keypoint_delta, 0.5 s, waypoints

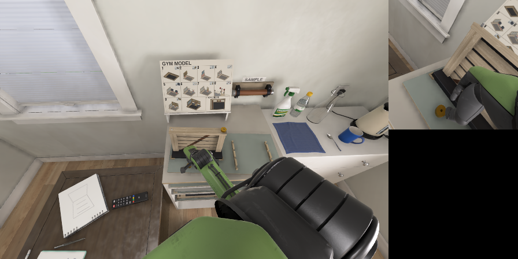R -27 711 344, -2 100 -1, -38 0 92, 7, tips 16 31 122, 16 62 123, 7 44 72, -10 40 65. Base. Head -33 52. Camera 791, 0 79 62, 100 0 0

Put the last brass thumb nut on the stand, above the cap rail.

R496555499514499486497499516t500489502i499512502m499500502r500501501 B500500500
